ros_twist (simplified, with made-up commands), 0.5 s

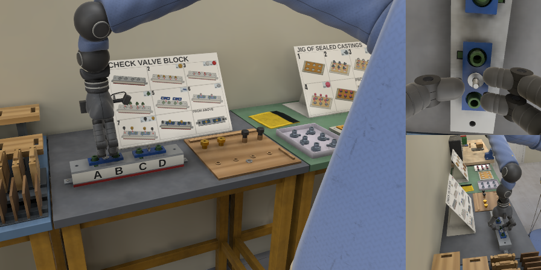R 789 115 76, 1 -2 -100, -92 39 -2, 17, tips 0 -21 159, 15 19 160, -15 19 160. Camera -52 579 520, 65 -65 -39, -71 -70 0

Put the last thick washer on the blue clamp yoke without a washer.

twist: {linear: {x: -0.102, y: -0.141, z: 0.026}, angular: {x: 0.01, y: 0.01, z: 0.00}}
gripper: {position: 0.020}
thumb: {thumb_x: 0.000, thumb_y: 0.000, thumb_z: 0.000}
index: {index_x: 0.000, index_y: 0.002, index_z: 0.000}
middle: {middle_x: 0.000, middle_y: 0.002, middle_z: 0.000}
